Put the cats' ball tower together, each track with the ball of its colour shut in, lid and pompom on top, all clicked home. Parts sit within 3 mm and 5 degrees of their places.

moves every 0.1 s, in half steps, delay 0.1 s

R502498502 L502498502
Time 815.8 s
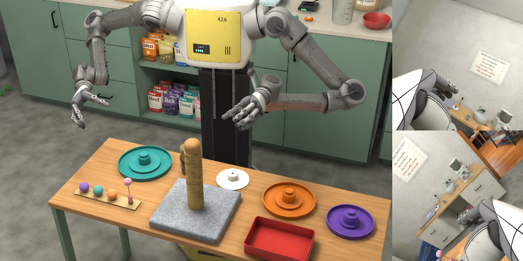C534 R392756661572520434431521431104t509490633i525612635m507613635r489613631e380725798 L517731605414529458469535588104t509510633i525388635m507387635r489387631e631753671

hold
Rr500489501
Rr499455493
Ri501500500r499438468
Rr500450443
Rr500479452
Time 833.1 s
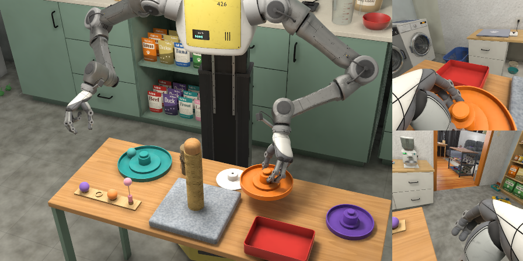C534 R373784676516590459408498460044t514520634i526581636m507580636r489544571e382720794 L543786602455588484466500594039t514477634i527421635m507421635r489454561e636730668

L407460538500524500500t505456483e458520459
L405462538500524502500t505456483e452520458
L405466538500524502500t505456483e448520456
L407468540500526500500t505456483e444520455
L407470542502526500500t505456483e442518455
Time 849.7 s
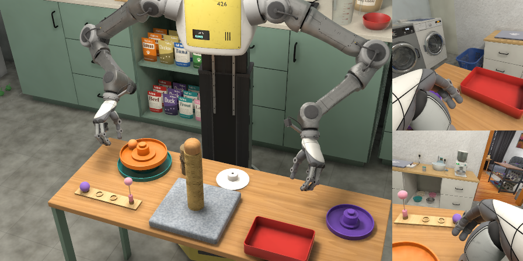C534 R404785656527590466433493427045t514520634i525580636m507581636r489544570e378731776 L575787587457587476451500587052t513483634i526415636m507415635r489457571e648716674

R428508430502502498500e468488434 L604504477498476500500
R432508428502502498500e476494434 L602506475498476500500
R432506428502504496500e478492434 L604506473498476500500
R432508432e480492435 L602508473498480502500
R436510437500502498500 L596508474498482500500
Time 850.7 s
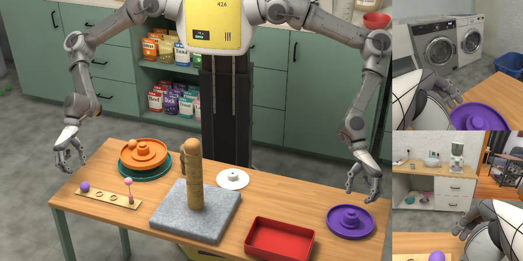C534 R375791625531589468430498428045t514520634i525580636m507581636r489544571e368727746 L620792574465586463427499568052t513483634i526415636m507415635r489457571e653710682

hold
hold
L498498502
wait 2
L498496502
hold
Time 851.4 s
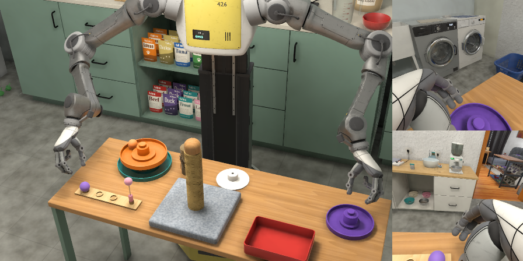C534 R375791624530590468430498428045t514520634i525580636m507581636r489544571e368728746 L620792574466586462426500568052t513483634i526415636m507415635r489457571e653711682

hold
hold
L492516495e491512487
L485534485e480532480
L480546478
L478552478
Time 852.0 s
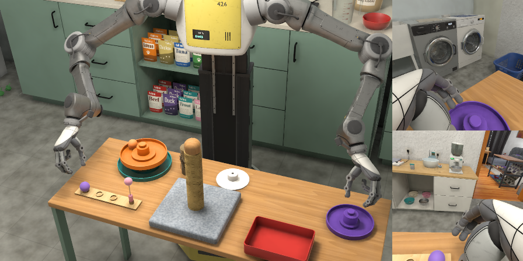C534 R375791625530590468430498429045t514520634i525580636m507581636r489544571e368728746 L619796572466586463427500568052t513483634i526415636m507415635r489457571e651714680

L481546484
L485532487
L492516495
L498502500
hold
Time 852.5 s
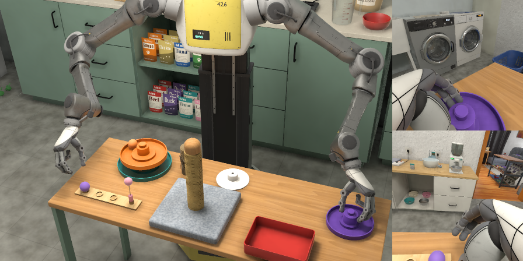C534 R375791624530590468430498428045t514520634i525580636m507581636r489544571e368728746 L614806567466586463426500568052t513483634i526415636m507415635r489457571e644725676

hold
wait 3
L502498502
hold
hold
hold
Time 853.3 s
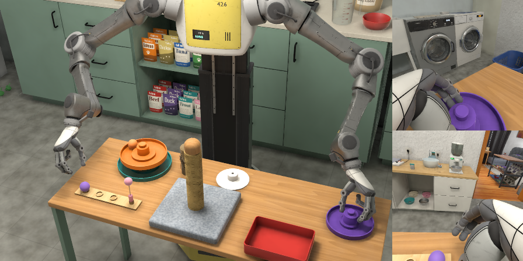C534 R375791625530590468430498428045t514520634i525580636m507581636r489544571e368728746 L615806567466586462426500568052t513483634i526415636m507415635r489457571e644725677

L498500500t500497500i500504500m500504500
L498502500t501495500i500505500m500505500
L498502500i500505500m500505500
L498502500t501496500i500506500m500505500
Lt500494499i499504499m500503499
Lt502476495i498511498m499510497r500499497
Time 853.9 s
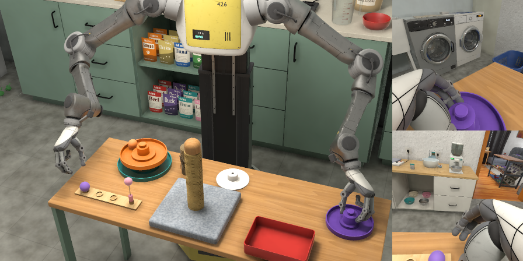C534 R375791625530590468430498428045t514520634i525580636m507581636r489544571e368728746 L614807567466586462426501568043t514480634i526421636m507421635r489457571e644726676

Lt504461487i498518495m499518493r500500497
Lt505457484i498522494m499520492r500500497
Lt505457484i498524494m499522492r500500497
L500496502t504457484r500500497
L496484504t504457483r500499497
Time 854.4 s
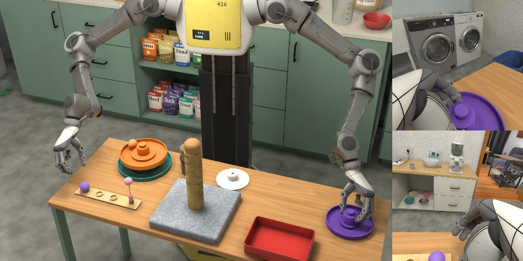C534 R375791625530590468430498428045t514520634i525580636m507581636r489544571e368728746 L614807567466586462426500568039t514477634i526421636m506422635r489456567e644726676

L489470507500502500500t504457483r500499497
L465462515500506500500t505456483r500499497e514472495
L440462525500510500500t504457483r500499497
L423462533500514500500t504457483i496523493
L411464538500516502500t504457483r500499498
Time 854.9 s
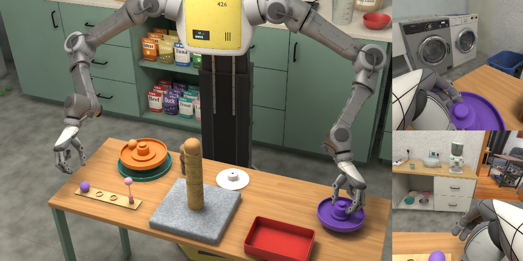C534 R375791625530590468430498428045t514520634i525580636m507581636r489544571e368728746 L605799571464586464430501571039t514477634i527421636m506422635r489455562e646721676

L405466540500518502500t504457483r500499499e501490492
L405468540500520500500t504457483
L407468540500522500500t504457483
L405470542502522502500t504457483
L407470540500522502500t504457483e490502481
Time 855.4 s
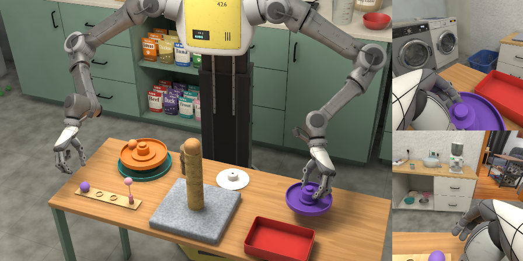C534 R375791624530590468430498428045t514520634i525580636m507581636r489544571e368728746 L579791582459586471444501583040t514477634i525421636m506422635r489454560e647720675

L407470540500524500500t504457483
L405470542500526500500t504457483
L405472542500526502500t503457483e480512476
L407472542500524502500t503457483e478512472
L407472542500526502500t503457483e473514468
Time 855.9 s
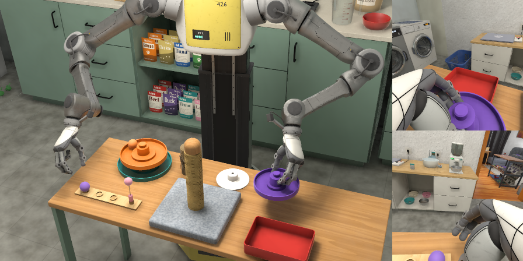C534 R375791625530590468430498428045t514520634i525580636m507581636r489544571e368728746 L553783593453586481463501593040t514477634i525421636m506422635r489454560e643722670

L405474544502526500500t503457483e471518466
L407476544502526500500t503457483m500521493e465518463
L407476544500526502500t503457483e463518463
L407476544500528502500t503457483
L408476546500528500500t502457483m500521492
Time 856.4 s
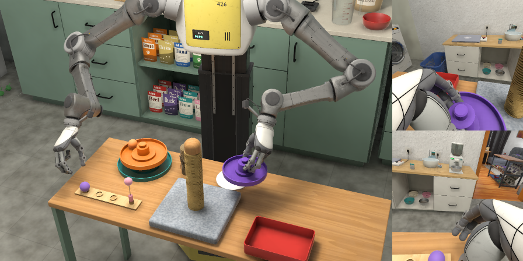C534 R375791625530590468430498428045t514520634i525580636m507581636r489544571e368727746 L527777605450586492486500599040t514477634i525421636m506422635r489454560e634727661

R502498502 L408478546500526500500t502457483e446522458
L408480548500526502500t502457483e440518455
L408480548500526502500t502457483
L408482548502526500500t502457483
L408484548502526500500t502457483e428518458
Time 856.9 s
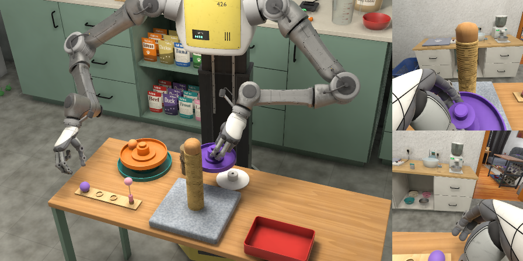C534 R375791625530590468430498428045t514520634i525580636m507581636r489544571e368728746 L501772618450586505511501599040t514477634i525421636m506422635r489454560e619734651

L408486550500526502500t502457483e424516460
L410488550500524502500t502457483e421514465
L410490550500524500500t502457483e417514467
L408492552500522500500t501457483e413512471
L410496554500522502500t501457483e412512477
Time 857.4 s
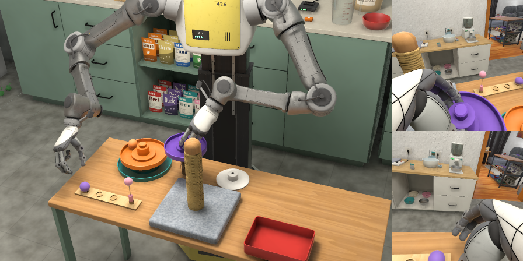C534 R375791625530590468430498429045t514520634i525580636m507581636r489544571e368728746 L475770632453587517533500594040t514477634i525421636m506422635r489454560e598739641

L410498552500522502500t501457483i498523493e412510483
L412502554500520500500t501457483e411510488
L412504554500518500500t501457483e409510494
L412512556500518502500t501457483e410510502
L414516554500516502500t501457483e414510505
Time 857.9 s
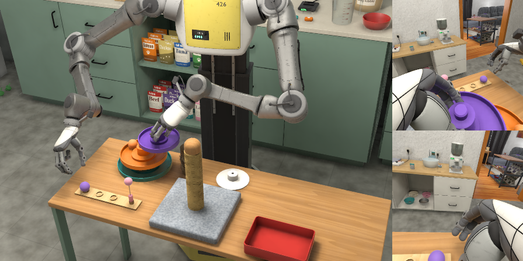C534 R375791625530590468430498428045t514520634i525580636m507581636r489544571e368728746 L450771647457587525551500586039t514477634i526421636m506422635r489454560e573742637

L426520549500514502500t501457483e427510512
L443522539500510502500t501457483e443510515
L468522523500506502500t501457483
L491518509t501457483
L502510502t501457483
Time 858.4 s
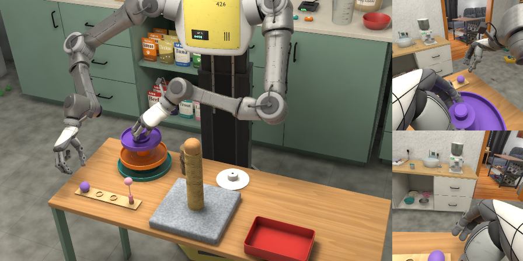C534 R375791625531590468430498428045t514520634i525580636m507581636r489544571e368728746 L434777657459586530559500581039t514477634i526421636m506422635r489454560e556745639

L504504500500500500500t500457483
Lt500457483
Lt500457483
Lt500457483
Lt500457483
Lt500457483
L504496500t500457483
Lt500457483
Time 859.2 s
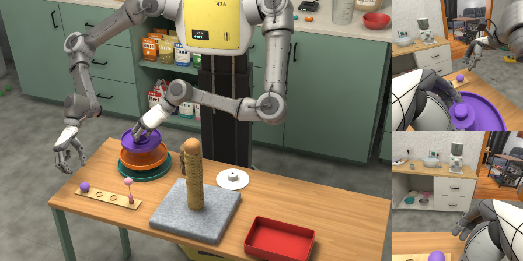C534 R375791625531590468430498428045t514520634i525580636m507581636r489544571e368728746 L434778657459586530559500581039t514477634i526421636m506422635r489454560e556746640

L504498502t500457483
Lt500457483
Lt500457483
Lt500457483
L504502500498500498500t500457483
L504508500t499457483
L504510502t499457483
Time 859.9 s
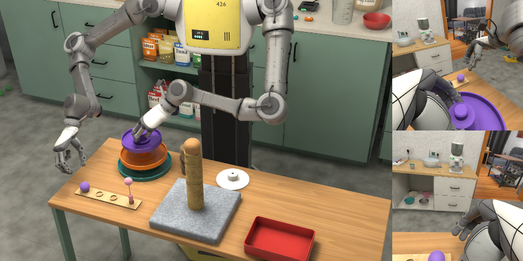C534 R375791625531590468430498428045t514520634i525580636m507581636r489544571e368728746 L435779656460587529559500581039t514477634i526421636m506422635r489454560e556746640

L502512502t499457483
L502516502t499457483
L502512502t499457483
Lt499457483
L504500502t499457483
